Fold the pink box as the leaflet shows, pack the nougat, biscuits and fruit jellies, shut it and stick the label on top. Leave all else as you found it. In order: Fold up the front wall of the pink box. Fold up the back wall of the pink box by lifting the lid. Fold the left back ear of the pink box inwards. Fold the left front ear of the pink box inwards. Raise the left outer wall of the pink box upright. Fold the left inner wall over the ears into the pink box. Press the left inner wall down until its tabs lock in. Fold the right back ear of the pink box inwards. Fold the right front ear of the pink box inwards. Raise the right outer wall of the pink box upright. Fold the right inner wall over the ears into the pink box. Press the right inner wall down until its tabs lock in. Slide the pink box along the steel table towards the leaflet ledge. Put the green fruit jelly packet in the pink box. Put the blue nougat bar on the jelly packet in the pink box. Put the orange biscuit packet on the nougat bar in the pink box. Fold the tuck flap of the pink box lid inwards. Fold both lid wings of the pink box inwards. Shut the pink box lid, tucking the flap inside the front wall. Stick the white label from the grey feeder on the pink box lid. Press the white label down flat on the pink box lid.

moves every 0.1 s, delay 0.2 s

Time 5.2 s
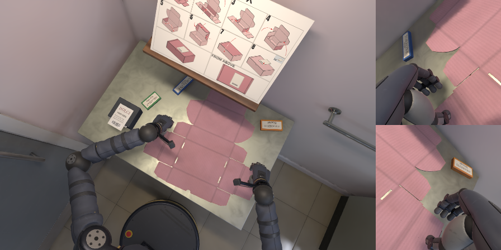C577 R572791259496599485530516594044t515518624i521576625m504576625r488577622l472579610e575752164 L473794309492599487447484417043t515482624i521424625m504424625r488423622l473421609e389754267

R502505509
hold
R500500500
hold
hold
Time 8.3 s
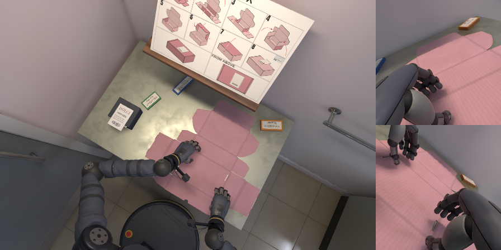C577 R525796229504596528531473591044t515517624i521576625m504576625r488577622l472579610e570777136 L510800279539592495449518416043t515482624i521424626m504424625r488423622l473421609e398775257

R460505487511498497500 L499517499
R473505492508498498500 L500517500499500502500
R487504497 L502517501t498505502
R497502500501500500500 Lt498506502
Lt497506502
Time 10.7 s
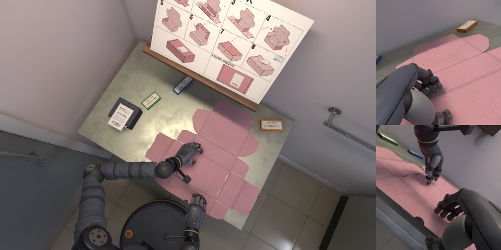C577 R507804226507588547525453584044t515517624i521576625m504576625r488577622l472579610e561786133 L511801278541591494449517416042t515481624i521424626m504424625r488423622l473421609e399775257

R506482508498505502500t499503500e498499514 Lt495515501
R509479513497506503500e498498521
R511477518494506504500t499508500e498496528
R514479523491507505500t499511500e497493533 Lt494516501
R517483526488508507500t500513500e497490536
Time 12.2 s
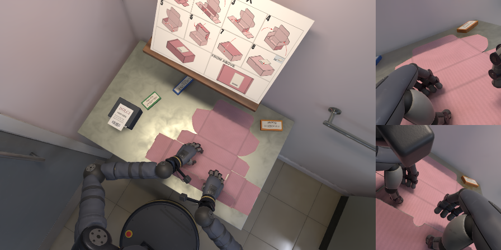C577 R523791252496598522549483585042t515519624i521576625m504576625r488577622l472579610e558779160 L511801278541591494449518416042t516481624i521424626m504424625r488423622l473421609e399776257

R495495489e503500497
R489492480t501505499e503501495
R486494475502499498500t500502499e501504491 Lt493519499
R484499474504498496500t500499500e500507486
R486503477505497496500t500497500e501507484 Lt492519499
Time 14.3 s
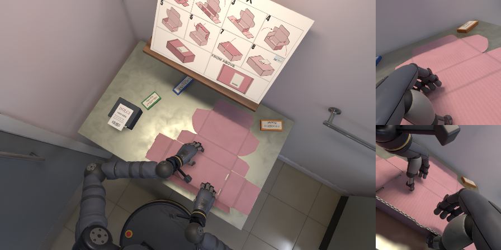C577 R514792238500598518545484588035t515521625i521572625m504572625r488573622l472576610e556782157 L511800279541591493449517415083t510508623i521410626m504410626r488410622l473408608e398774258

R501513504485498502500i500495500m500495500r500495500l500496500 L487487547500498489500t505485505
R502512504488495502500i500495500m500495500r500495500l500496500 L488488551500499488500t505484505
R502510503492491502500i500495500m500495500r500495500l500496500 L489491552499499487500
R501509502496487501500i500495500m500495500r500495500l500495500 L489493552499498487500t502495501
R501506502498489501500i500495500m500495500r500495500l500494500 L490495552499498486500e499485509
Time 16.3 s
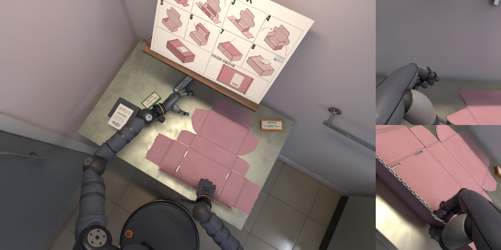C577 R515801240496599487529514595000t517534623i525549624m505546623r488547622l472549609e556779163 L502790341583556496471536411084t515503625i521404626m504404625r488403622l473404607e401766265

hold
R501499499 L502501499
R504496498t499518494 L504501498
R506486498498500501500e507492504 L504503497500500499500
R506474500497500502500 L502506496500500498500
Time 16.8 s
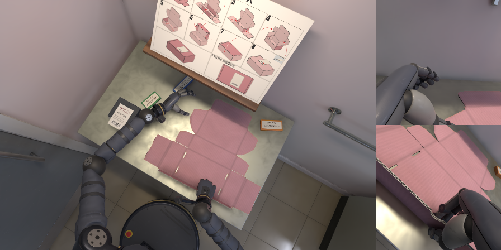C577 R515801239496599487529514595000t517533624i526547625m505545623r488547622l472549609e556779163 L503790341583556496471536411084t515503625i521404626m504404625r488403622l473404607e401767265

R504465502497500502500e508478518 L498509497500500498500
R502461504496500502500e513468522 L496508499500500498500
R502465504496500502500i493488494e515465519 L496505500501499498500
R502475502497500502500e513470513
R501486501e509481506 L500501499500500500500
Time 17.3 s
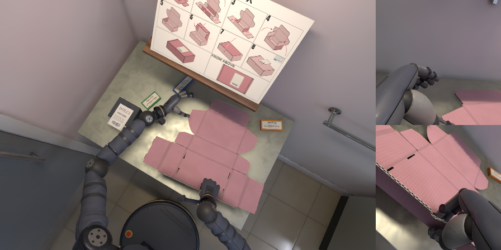C577 R518784240493598481530520593000t517533624i526547625m505545623r488547622l472549609e562766172 L502794340584554496472537411084t515503625i521404626m504404625r488403622l473404607e402772261

hold
R500499500i493487493
hold
R500500500500499500500
Rt501518494i497488494
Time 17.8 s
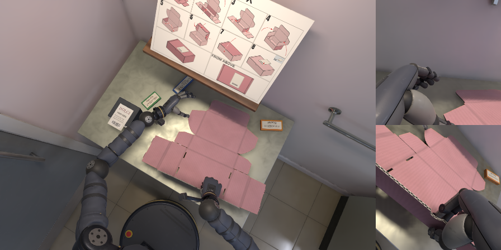C577 R518779240492598479529522593000t516533623i524547624m505546623r488547622l472549609e564761173 L502794340585553496473537411084t515503625i521404626m504404625r488403622l473404607e402772261

L499501499
L497504496
Rt502519494i502489496m500494498 L497506493500500499500
Re502497500 L500508489500500497500
R500502500e505494499 L505508486499499496500
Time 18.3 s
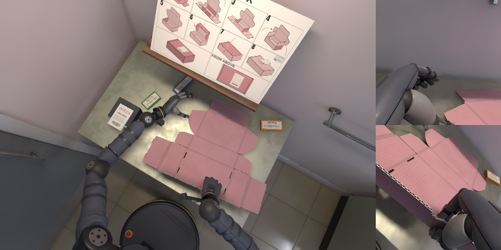C577 R518779240492598479529522593000t515533623i517547624m505546624r488547622l472549609e564761173 L501795339585553497473537411084t515503625i521404626m504404625r488403622l473404607e401773260

R500511498501500499500e507496495 L511505488499498495500
R499522497502500499500e505505490 L514500492499498494500
R498534495504500498500e502515484 L511498496497499495500
R498541495505500498500t501520493i502488495m500494496 L505496499496500497500
R498538496504500498500 L502496501495501497500
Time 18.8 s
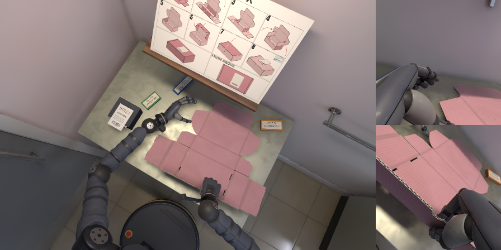C577 R518786240493598482529519594000t515533624i518547624m505545624r488547622l472549609e567762169 L506797333589545497478538410084t515503625i521404626m504404625r488403622l473404607e404779255

R498531497 L501496502495502496500
R499523499 L502495501494502495500
R500516500 L502494499492502494500
R500514498t500521492i502491496 L503492498491502491500
R500511498 L505493496490502490500
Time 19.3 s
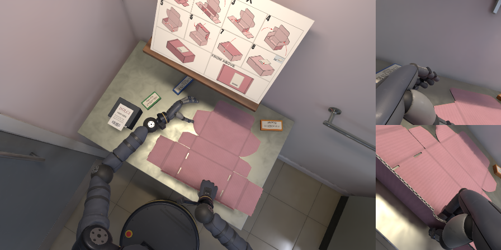C577 R517801239496599487529513595000t515532624i518545624m504543622r488547622l472549609e566769163 L507794333592538491478530407084t515503625i521404626m504404625r488403622l473404607e406779256

Rt502522492m501498500 L508496489492501492500
L510497484495500494500
L511499480498499495500
L511501479499499496500
L510501483499499498500
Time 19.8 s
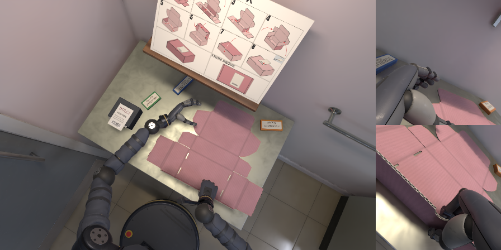C577 R517802239496599487530513595000t517532624i521545624m505543623r488547622l472549609e566769163 L511791327596522485480520404084t515503625i521404626m504404625r488403622l473404607e407783252

L507500489499499499500
R498509498499500500500
L501501499
hold
hold
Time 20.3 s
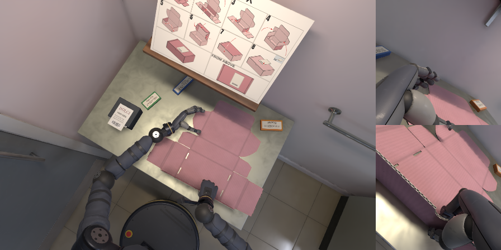C577 R517802239496599488530513595000t517532624i521545624m505543623r488547622l472549609e565769163 L515791320597519486483519403084t515503625i521404626m504404625r488403622l473404607e406785250

hold
hold
L500501502
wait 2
L500500502
L497501507502501502500e497494507
L493501514505502506500e495488512
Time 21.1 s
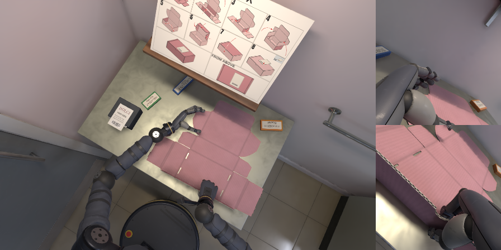C577 R517802239496599488530513595000t517532624i521545624m505543623r488547622l472549609e565769163 L515791320597519486482519403084t515503625i521404626m504404625r488403622l473404607e406785250

L487501522508502510500e495484516
R499507498 L484501528510502513500e497481518
R499501498 L483502530511503515500
R499492499498500501500 L484504529511503515500
R500476501497501502500 L487508521510502512500
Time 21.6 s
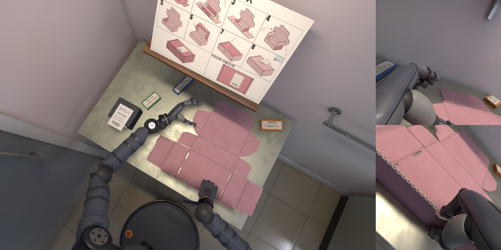C577 R517802239496599487530513594000t517532624i521545624m505544624r488547622l472549609e566769163 L508792332591539487473530408084t515503625i521404626m504404625r488403622l473404607e405777258

R501462503497502502500e502481517 L491512512508501509500
R502456504497503502500 L495511505506500506500
R502457505496503502500 L498508501503499503500
R502466504496502502500e503476516 L499505500501499501500
R501476502497502501500e507474511
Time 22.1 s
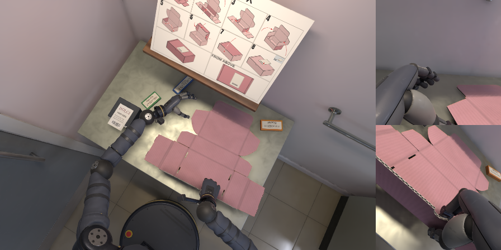C577 R518784240492598482533520592000t517532624i521545624m505544624r488547622l472549609e566760171 L503797339584554491467537413084t515503625i521404626m504404625r488403622l473404607e406774260

R501487501m500496497e505484505
Re502495501
R500500500
hold
hold
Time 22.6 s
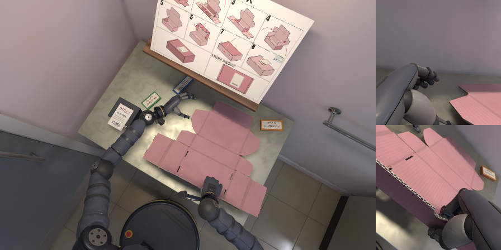C577 R518777241491597479535523591000t517532624i521545624m504545624r488547622l472549609e568753175 L503798339584554492467537413084t515503625i521404626m504404625r488403622l473404607e406774260

hold
R500500499 L500499499
R499499498
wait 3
L505500496499500498500
L510501492497500495500
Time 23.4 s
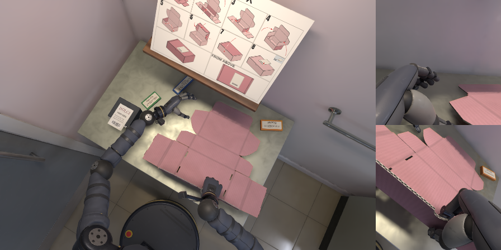C577 R518777240491597479535522591000t517532624i521545624m504544624r488547622l472549609e568753174 L503798339584554492467537413084t515503625i521404626m504404625r488403622l473404607e406774260

L516503489495500491500
R500503499 L519503488495499489500
R499514498502498500500 L516502489495499491500
R499526496503497499500 L510499493495500493500
R498537494504496498500 L506496497496500496500
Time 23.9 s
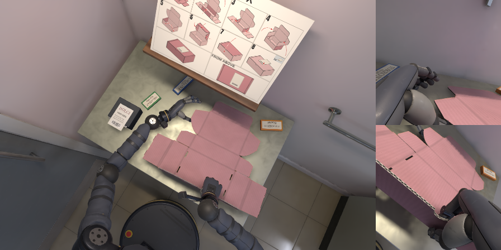C577 R518780240491598481534521592000t517532624i521545624m504544623r488547622l472549609e568755173 L511798333591541489473535410084t515503625i521404626m504404625r488403622l473404607e412781255

R497544494505496497500 L503495500497500498500
R497542496503497498500 L501494500498501499500
R498534497502497499500 L500495501498501499500
R500524498t499521492 L500495501498501499500t500499500
R500515499 L501496501498500499500
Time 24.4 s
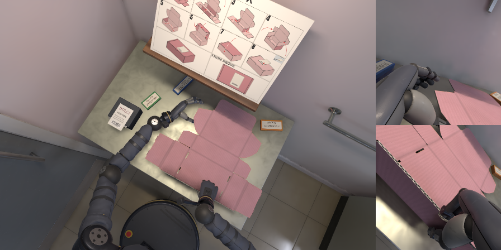C577 R517800238496599487529514595000t518532624i521546624m504544623r488547622l472549609e568765164 L513796333592536485474531408084t515503624i521404626m504404625r488403622l473404607e414781256

R500509499
Rt499522492m500499500 Lt501499500
Lt502499500
hold
hold
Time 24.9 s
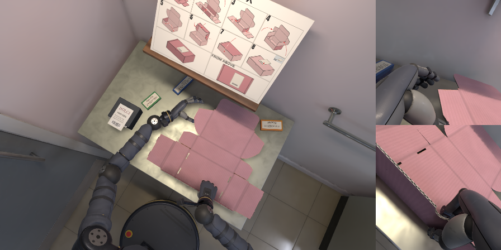C577 R517802238496599488528513595000t517532624i521545624m504543623r488547622l472549609e567766163 L513795333593534485474529408084t514503624i521404626m504404625r488403622l473404607e414780256

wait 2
L501501501t502499501
hold
Lt503499501
Lt503499500
hold
Lt502498500
hold
L502500501499500499500
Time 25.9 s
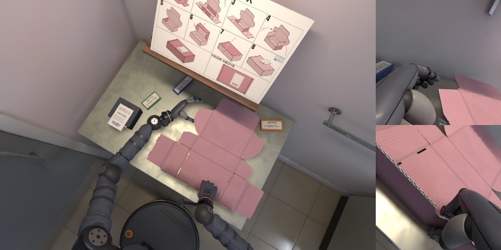C577 R517802238496599488528513595000t517532624i521545624m504543623r488547622l472549609e568766163 L513795333593534485474529408084t515503624i521404626m504404625r488403622l473404606e414780256

L503498501496502497500
L505495501494503495500
L509493499491504493500
L511493494490504492500
L512495487493502494500e500503497
L511498481497500496500e493507493
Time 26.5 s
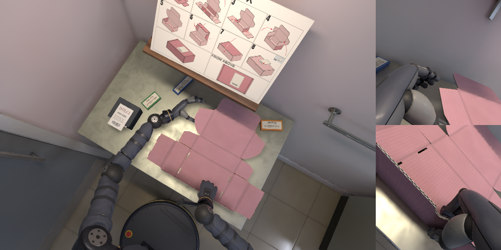C577 R517802238496599488528513595000t517532624i521545624m504543623r488547622l472549609e568766163 L515792332594524477471522407084t515503624i521404626m504404625r488403622l473404606e418780257

L511500479498499497500t501500500
L511501479499498498500t501501500
L509500483499499499500
L507501487499500499500
Lt501502500
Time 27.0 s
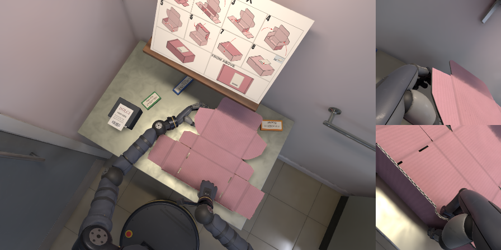C577 R517802238496599488528512595000t517532624i521545624m504543623r488547622l472549609e568766163 L521790322596516476473520406082t515501625i521404626m504404625r488403622l473404606e415784252

L503501497
Lt502502500
hold
Rt500516495i499494498
Rt500505499i500498500m500499500 Lt503501500
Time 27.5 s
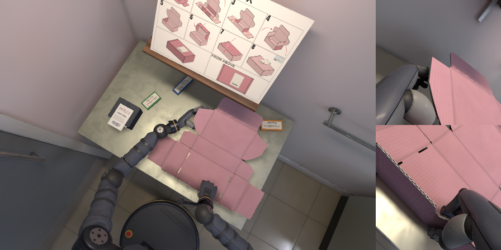C577 R517802238496599488528513595000t517531624i521545624m504543623r488547622l472549609e568766163 L522790319596515476473519406084t514502625i521404626m504404625r488403622l473404606e415785251

R499509498499501500500t500499500i500501500m500501500r500501500l500501500
R499508498499503500500t500498500i500502501m500503500r500503500l500503500 L503501500499500499500
R499507497499505500500t500498500i500505502m500504500r500504500l500504500e499501501 L503501500499501499500
R499505497500506500500t500497499i501508502m500506500r500506500l500505500
R499505497500507499500t499489499i501525501m500516501r500520501l499515500 L502499501500501500500t504501500
R499504497500508499500t498479499i501537501m500527503r500523501l499521501 L502499501499501499500
R500504498500509499500t498475499i501546497m500528503r499525501l500524501 L502500502499501499500
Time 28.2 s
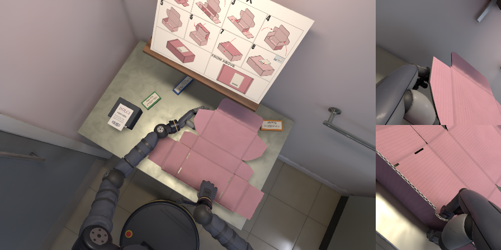C577 R517802238495599490536511593005t517527624i521545624m504548623r488552622l472553609e567767164 L522790319596513474472519406084t514503624i521404626m504404625r488403622l473404606e416786251

R502503500501509499500t498479498i499534497m500523502r500520500 Lt504500500
R503505501501507500500t499487498i498527497m499518501r500514499l501510499 L502501502499501500500
R502509502500505500500t499502500i499509501m499512501l501504499 L502501502499501500500t505500500
R502511502499503500500t500508502i500496504m500502502r500497500l501497500 L502498501499502500500
R503514502t501512502i501492505m500499502r500493501l501493500 L502491499500505502500
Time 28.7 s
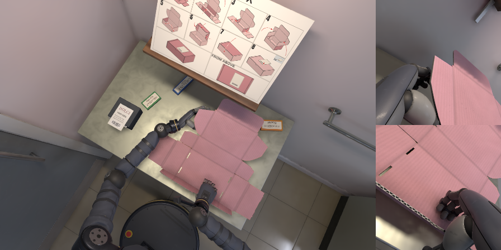C577 R516802237496600494548507587067t515498622i520586620m504574623r488579621l472580609e565769165 L523790319595511472470520407084t514503624i521404626m504404625r488403622l473404606e419786251

R503517501 L503484497502509504500
R501519499t501507500i501495502m500499501r500494500l500496500 L503479493504512505500t504500500
R501518498t500505500m500499501r500496500l500497500 L501479489506513508500
L500481487508513509500
L500485487509512509500
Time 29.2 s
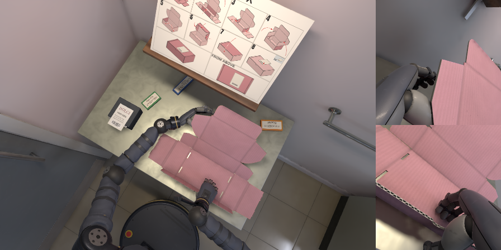C577 R517802239496600497550504587050t515510624i520577624m504571624r488572622l473574609e565769165 L523783315589517458455522413084t516503624i521404626m504404625r488403622l473404606e416779258

L500489490507510508500
R500518496 L500492493504507505500t502501500
L500496497502503503500
Rt500499500m500502501
Rt500498500i501500502
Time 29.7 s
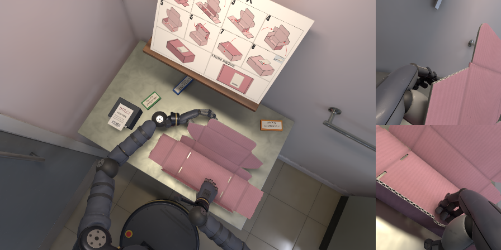C577 R517802239497600498550504587046t515512624i520576623m504570624r488570622l473572609e565769165 L522776309577534447438526426083t516502624i521404626m504404625r488403622l473404606e413772263

Rt500497500i501501502 Lt501502500
Rt500497500m500503501 Lt501500500i500499500m500501500l500501501
Rt500497500 L501501500500501501500t499491500i500507500m500509500r500509500l500509503
L501502496501504503500t499489500i500510500m500512500r500511500l500511503
Ri501502501 L500502491503508505500t500489500i500510500m500512500r500511500l500509502
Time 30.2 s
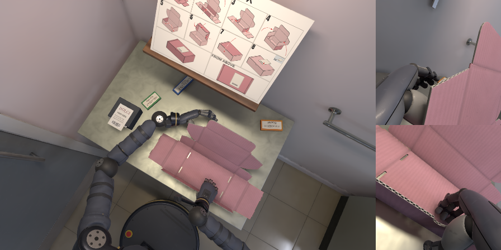C577 R517802239497600498550503586050t515508624i520576624m504570624r488570622l473572609e565769164 L522776308577535446437526427080t515500625i521404626m504406625r488405622l473406607e413771264

Rt500499500 L500501486505511507500t500490500i500509500m500512500r500512500l500506500e499487509
L499502483505513509500t501492500i500510500m500505500r500510500l500504500
Ri501502502 L499503482505514510500t501498500i500509500m500505500r500505500l500504500
R499518496 L498508482505514510500t501498500i500504500m500503500r500503500l500504500
R498517495t500501501i501501502 L497513482505513511500t501498500
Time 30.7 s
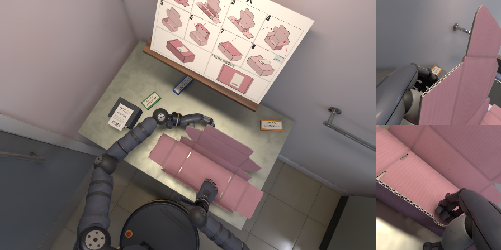C577 R517802239497600498550503586052t515507624i520576623m504570624r488570622l473572609e565769164 L521777300558549435420522444047t514483625i521421626m504421626r488422622l473418609e413765268

R497517493 L495518481505513512500t501490498i500505499m500505499
R497517492494501501500t500503500i501500501m500501501 L494520480505512512500t501501500i500501500m500501500
R496516491t500506500i500497501m500499501 L492521479504510512500t501505500
R496516491 L490521478504509511500t500510501
R497516492t500506500i500492501m500495501r500498500l500498500 L490519479504507508500t500510501
